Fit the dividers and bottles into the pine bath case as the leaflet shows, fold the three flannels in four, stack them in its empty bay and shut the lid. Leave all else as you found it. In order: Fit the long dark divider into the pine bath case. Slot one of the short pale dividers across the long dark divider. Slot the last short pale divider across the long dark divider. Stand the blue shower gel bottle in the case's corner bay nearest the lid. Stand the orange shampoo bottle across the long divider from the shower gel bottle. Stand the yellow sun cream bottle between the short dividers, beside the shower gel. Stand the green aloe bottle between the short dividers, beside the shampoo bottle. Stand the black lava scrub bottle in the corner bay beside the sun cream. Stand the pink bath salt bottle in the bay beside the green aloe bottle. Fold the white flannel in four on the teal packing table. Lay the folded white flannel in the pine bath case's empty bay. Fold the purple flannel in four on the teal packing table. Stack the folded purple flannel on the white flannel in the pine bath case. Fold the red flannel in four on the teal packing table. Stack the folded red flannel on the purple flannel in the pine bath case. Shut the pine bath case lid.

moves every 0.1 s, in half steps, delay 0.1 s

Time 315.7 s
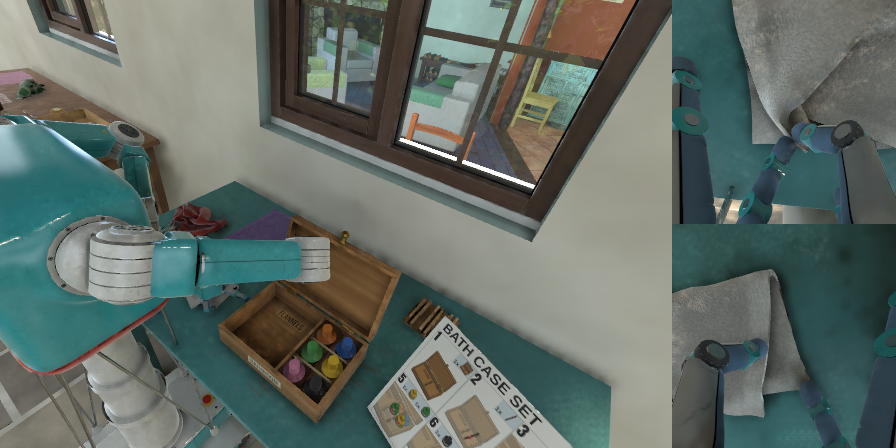C537 R428695402502597526495526404041t500474623i596500608m500528624r404500608e493619371 L381691424500600499595500530001t500518622i585500618m500504622r424500621e345619485

R470484501503476500500
R463490502503468500500
R456494503504464502500
R456494503504462502500
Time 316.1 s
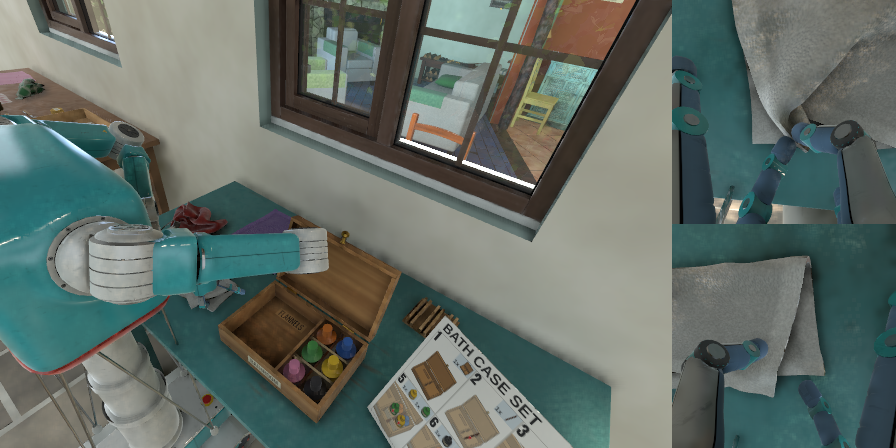C537 R423692403497596527511527404040t500474623i596500608m500527624r404500608e492616376 L381691424500600499595500530001t500518622i585500618m500504622r424500621e345619485

R457494504504464502500
R458496503503466500500
R466502502501470502500
R473508502501476502500
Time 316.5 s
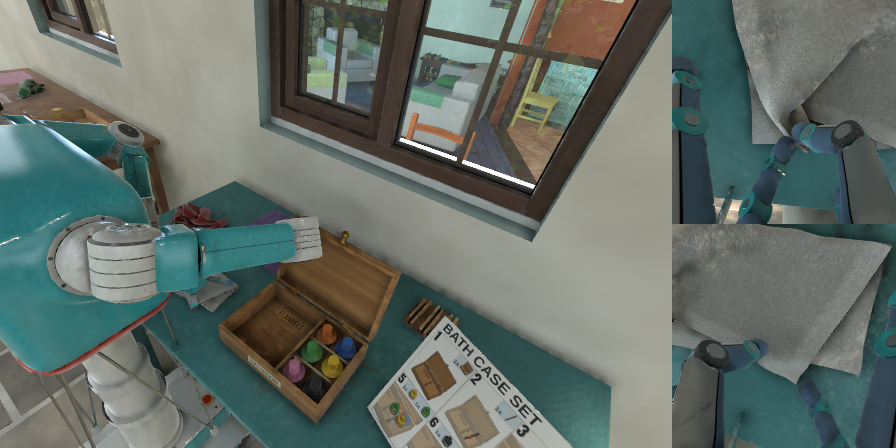C537 R413691404489595528536530412040t500474623i596500608m500527624r404500608e487615382 L381691425500600499595500530001t500518622i585500618m500504622r424500621e345619485

R484516500
R493518498500496500500
R497514500500498500500
R500508500
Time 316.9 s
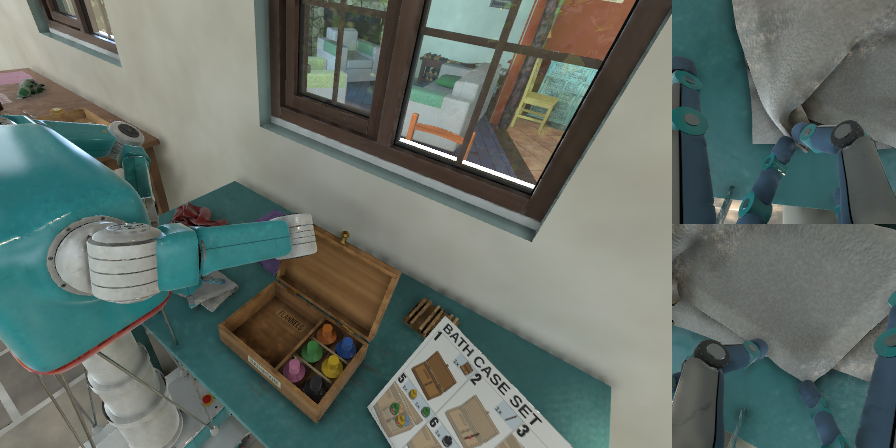C537 R410694404485595527545531416040t500474623i596500608m500527624r404500608e485616385 L381691424500600499595500530001t500518622i585500618m500504622r424500621e345619485

R499502498
hold
R499498498
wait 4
R500500500
hold
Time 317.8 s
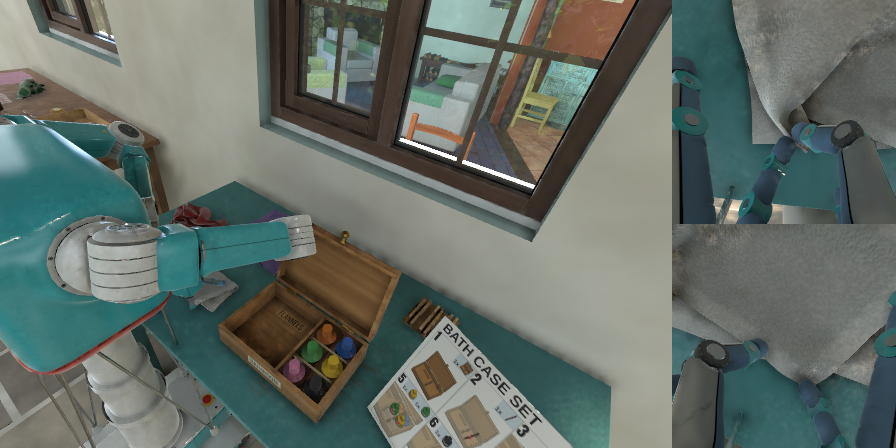C537 R409696404485595527546531416040t500474623i596500608m500527624r404500608e484617384 L381691424500600499595500530001t500518622i585500618m500504622r424500621e345619485

R499500498
hold
R502500496
R506500495
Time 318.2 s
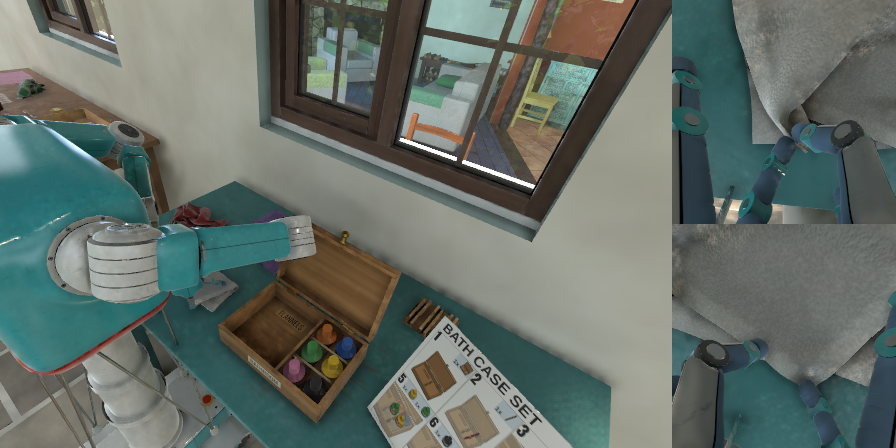C537 R409696404485595527546531416040t500474623i596500608m500527624r404500608e484617384 L381691424500600499595500530001t500518622i585500618m500504622r424500621e345619485

R509498492
R509498492
R506498492
R506500492
